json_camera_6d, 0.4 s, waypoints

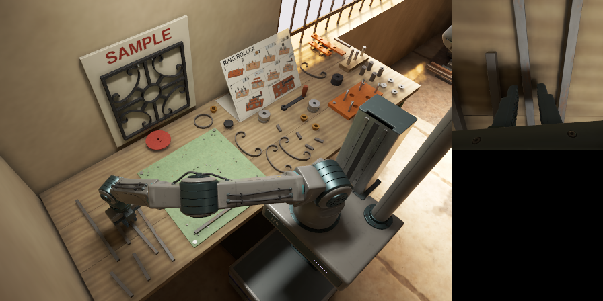R -354 260 1196, 0 62 79, 71 -55 43, 24. Base. Camera 1134, 0 -61 -79
{"arm": {"position": [-0.354, 0.260, 1.196], "rotation": [-0.700, -0.563, 0.439, 0.714, -0.551, 0.431], "gripper": 0.024}, "base": [0.000, 0.000, 0.000]}

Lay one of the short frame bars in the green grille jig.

{"arm": {"position": [-0.354, 0.267, 1.205], "rotation": [-0.700, -0.565, 0.436, 0.714, -0.550, 0.433], "gripper": 0.024}, "base": [0.000, 0.000, 0.000]}
